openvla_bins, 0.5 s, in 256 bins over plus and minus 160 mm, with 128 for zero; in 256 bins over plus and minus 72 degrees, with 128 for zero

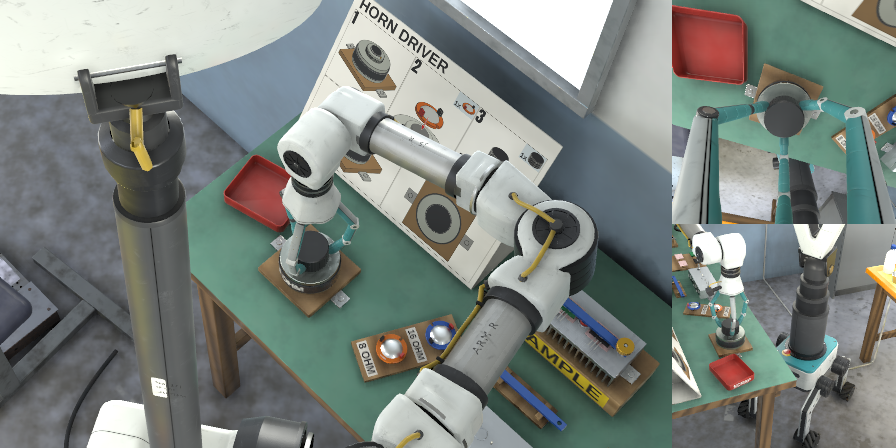R -41 41 1772, -3 50 86, 58 72 -39, 52, tips 0 -32 199, 28 16 199, -28 16 199. Camera 1630, 3 -50 -87

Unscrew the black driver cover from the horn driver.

129 128 128 132 75 36 53 128 128 128 128 128 128 128 128 128
